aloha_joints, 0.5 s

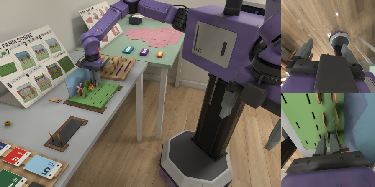R joints 117 56 44 91 83 80 -34, 532 -366 58, 0 0 -100, 61 -80 0, 16. L joints 161 -15 -32 100 49 -87 -10, 460 365 306, 0 0 -100, 0 -100 0, 94. Torso joints 711. Base. Camera 800 476 595, -44 -67 -59, -84 55 0
[2.816, -0.263, -0.561, 1.741, 0.848, -1.513, -0.172, 1.00, 2.036, 0.979, 0.774, 1.583, 1.440, 1.399, -0.600, 0.17, 0.711, 0.000, 0.000, 0.000]

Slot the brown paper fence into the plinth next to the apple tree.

[2.817, -0.264, -0.560, 1.742, 0.848, -1.513, -0.171, 1.00, 2.373, 1.301, 0.616, 1.822, 1.230, 1.626, -0.760, 0.17, 0.711, 0.000, 0.000, 0.000]
